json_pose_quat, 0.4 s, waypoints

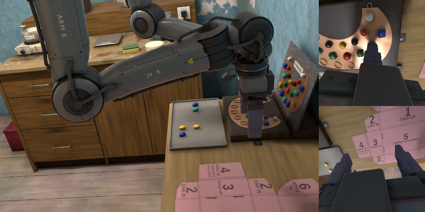R 358 -173 201, 0 0 -100, 0 -100 0, 94. L 419 79 60, 0 0 -100, -30 -95 0, 0. Base. Camera 247 -813 609, -13 87 -48, 99 7 -13
{"right": {"position": [0.358, -0.173, 0.201], "rotation": [0.000, -1.000, 0.000, 0.000], "gripper": 0.094}, "left": {"position": [0.419, 0.079, 0.060], "rotation": [0.000, -0.988, 0.151, 0.000], "gripper": 0.000}, "base": [0.000, 0.000, 0.000]}

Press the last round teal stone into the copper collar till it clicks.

{"left": {"position": [0.418, 0.079, 0.054], "rotation": [0.000, -0.989, 0.148, 0.000]}}
